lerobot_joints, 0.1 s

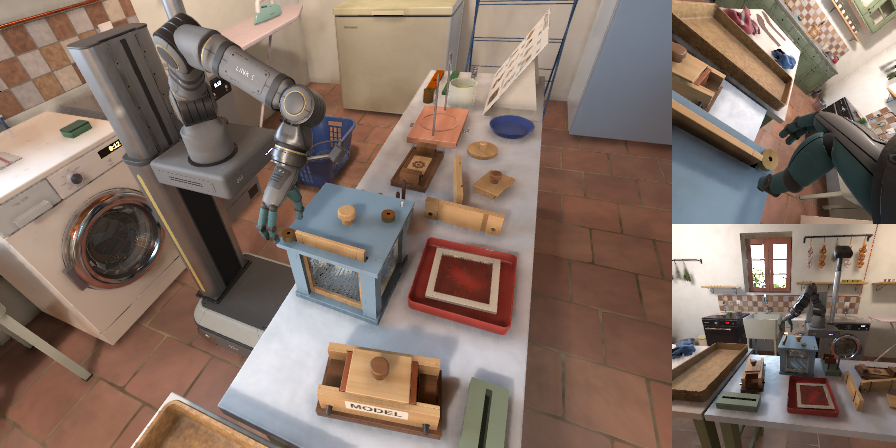R joints 40 39 29 75 -57 77 105, 500 -277 214, 0 0 -100, -24 -97 0, 58, tips 12 4 104, 20 75 105, 5 75 105. Torso joints 571. Base. Camera 831 -668 659, -37 64 -67, 90 42 -10
{"j1.pos": 39.6, "j2.pos": 39.4, "j3.pos": 28.8, "j4.pos": 74.7, "j5.pos": -56.8, "j6.pos": 76.8, "j7.pos": 105.0, "grip.pos": 72, "thumb_x.pos": 12.3, "thumb_y.pos": 4.4, "thumb_z.pos": 104.1, "index_x.pos": 20.1, "index_y.pos": 74.7, "index_z.pos": 105.0, "middle_x.pos": 5.0, "middle_y.pos": 74.7, "middle_z.pos": 105.2, "t1.pos": 571.1, "forward.pos": 0.0, "left.pos": 0.0, "turn_left.pos": 0.0}

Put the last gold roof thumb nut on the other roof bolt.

{"j1.pos": 40.0, "j2.pos": 38.0, "j3.pos": 29.8, "j4.pos": 72.3, "j5.pos": -56.0, "j6.pos": 79.6, "j7.pos": 102.2, "grip.pos": 73, "thumb_x.pos": 12.5, "thumb_y.pos": 3.4, "thumb_z.pos": 104.1, "index_x.pos": 20.0, "index_y.pos": 75.1, "index_z.pos": 105.0, "middle_x.pos": 5.0, "middle_y.pos": 75.4, "middle_z.pos": 105.2, "t1.pos": 571.1, "forward.pos": 0.0, "left.pos": 0.0, "turn_left.pos": 0.0}
